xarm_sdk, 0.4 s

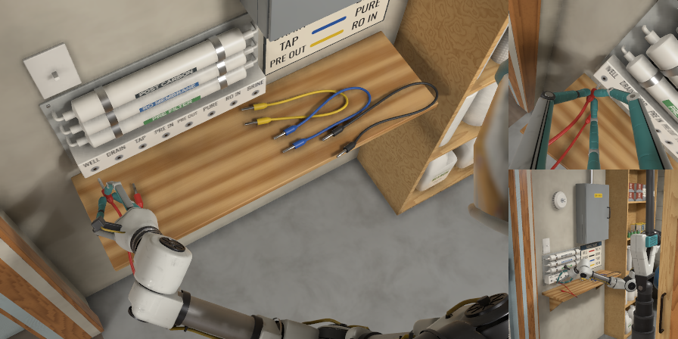R 652 169 884, 82 11 -56, 23 -96 13, 10, tips 0 -13 199, 7 4 198, -10 8 200. Base. Camera 61 162 2092, 37 -21 -90, -49 -87 0
arm.set_servo_cartesian([652.4, 168.8, 883.8, 166.6, -54.6, 24.2])
arm.set_gripper_position(48)
arm.move_thumb(0.0, -12.7, 199.3)
arm.move_index(6.8, 4.0, 198.1)
arm.move_middle(-10.5, 8.3, 199.9)
base.move(0.0, 0.0, 0.0)

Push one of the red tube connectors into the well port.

arm.set_servo_cartesian([660.5, 168.3, 885.5, 167.5, -53.4, 22.9])
arm.set_gripper_position(0)
arm.move_thumb(0.0, -7.5, 198.1)
arm.move_index(3.8, 1.6, 197.0)
arm.move_middle(-3.1, 2.2, 196.7)
